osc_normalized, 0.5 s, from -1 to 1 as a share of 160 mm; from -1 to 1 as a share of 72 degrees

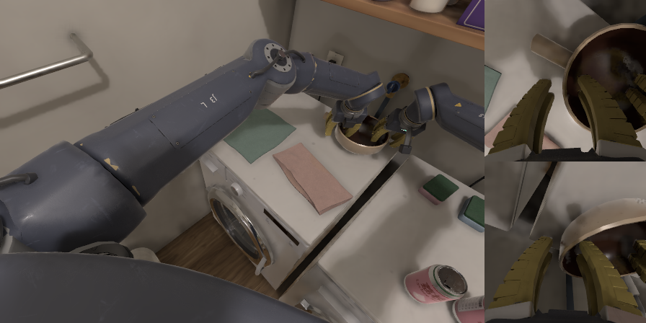R 797 -251 47, 36 6 -93, -1 100 6, 45. L 777 -88 48, 32 2 -95, 22 -97 5, 45. Head 21 52. Camera 90 27 628, 57 22 -79, 36 -93 0

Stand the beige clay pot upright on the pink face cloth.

[0.000, 0.002, 0.000, 0.000, 0.000, 0.000, 1.00, -0.002, -0.004, 0.000, 0.004, 0.002, 0.000, 0.91, 0.000, 0.000]
